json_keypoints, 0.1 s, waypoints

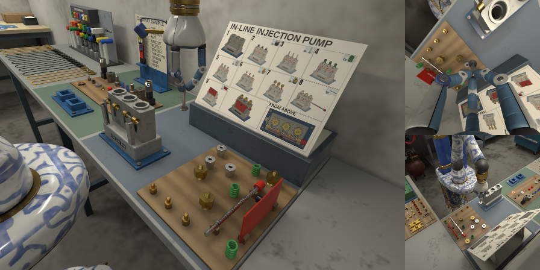R 460 -74 1046, 1 -1 -100, 94 33 1, 4, tips 0 -10 146, 9 6 146, -9 5 146. Base. Camera 110 -453 1237, 63 56 -54, 69 -72 7
{"arm": {"points": [458.1, -73.3, 1165.8, 448.2, -78.4, 1045.6, 471.3, -70.3, 1045.9], "thumb": [0.0, -9.9, 146.5], "index": [9.3, 5.6, 146.4], "middle": [-8.7, 5.0, 146.4]}, "base": [0.0, 0.0, 0.000]}

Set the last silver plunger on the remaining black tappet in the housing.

{"arm": {"points": [431.9, -9.0, 1181.4, 423.0, -13.1, 1061.4, 441.9, -6.4, 1061.5], "thumb": [0.0, -3.5, 143.5], "index": [0.9, 1.0, 141.6], "middle": [-0.7, 0.5, 141.8]}, "base": [0.1, 0.2, 0.000]}
